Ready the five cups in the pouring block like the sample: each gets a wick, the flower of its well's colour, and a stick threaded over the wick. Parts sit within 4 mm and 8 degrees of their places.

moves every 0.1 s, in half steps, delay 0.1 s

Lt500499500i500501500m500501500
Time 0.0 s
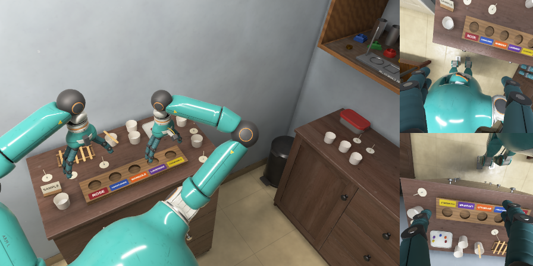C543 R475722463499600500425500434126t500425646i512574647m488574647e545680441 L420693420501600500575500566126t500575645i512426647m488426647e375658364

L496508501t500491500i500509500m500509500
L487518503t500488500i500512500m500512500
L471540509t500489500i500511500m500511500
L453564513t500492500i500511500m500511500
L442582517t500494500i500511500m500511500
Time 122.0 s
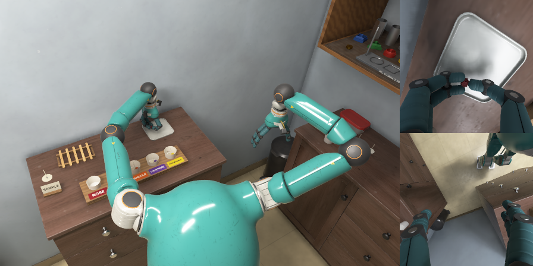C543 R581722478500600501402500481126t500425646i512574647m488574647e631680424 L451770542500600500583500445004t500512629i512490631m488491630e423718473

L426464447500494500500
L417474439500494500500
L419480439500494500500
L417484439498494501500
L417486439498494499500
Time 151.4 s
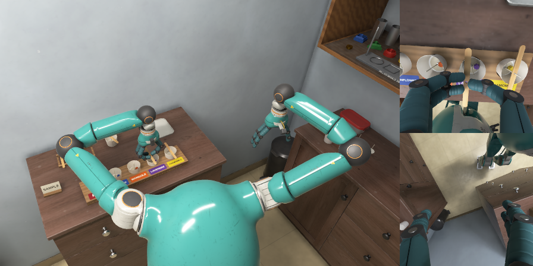C543 R581722478500600501402500481126t500425646i512574647m488574647e631680424 L457756483500600500586500551004t500511629i512490631m488490631e392710450

hold
hold
L502502508
L505504515499500502500
L506506519
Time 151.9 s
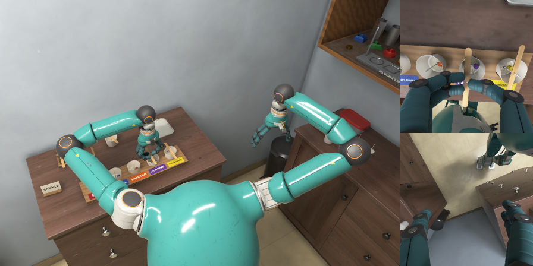C543 R581722478500600501402500481126t500425646i512574647m488574647e631680424 L458756484500600500586500552004t500511629i512490631m488490631e393710451

L507506517
L505506509
L501506504
hold
hold
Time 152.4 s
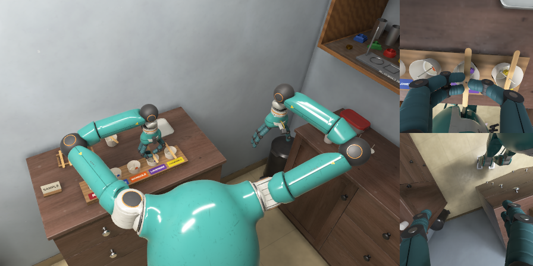C543 R581722478500600501402500481126t500425646i512574647m488574647e631680424 L459758487499600499586501551004t500511629i512490631m488490631e394711453

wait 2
L499502498
L499506498
L500508500
L500514500
L502520499
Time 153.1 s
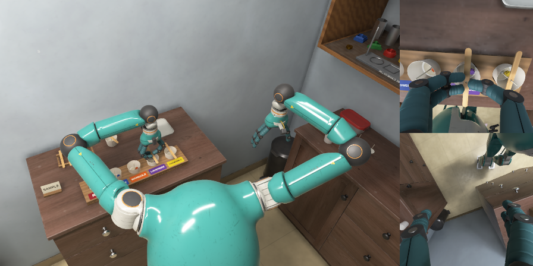C543 R581722478500600501402500481126t500425646i512574647m488574647e631680424 L459760487499600499586501551004t500511629i512490631m488490631e394712453

L500518500
L500512500t500499499
Lt500499500i500501500m500501500
Lt500501500i500499500m500499500
Lt500502500i500497500m500497500
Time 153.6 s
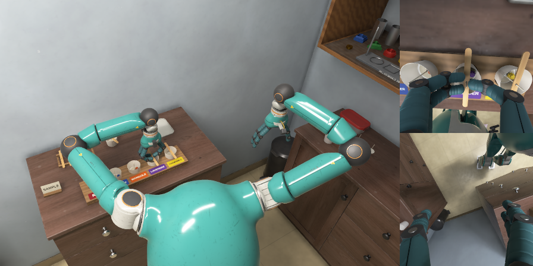C543 R581722478500600501402500481126t500425646i512574647m488574647e631680424 L459763486499600499586501551004t500511629i512490631m488490631e393714453

Lt500504500i500496500m500496500
Lt500504500i500496500m500496500
hold
hold
hold
hold
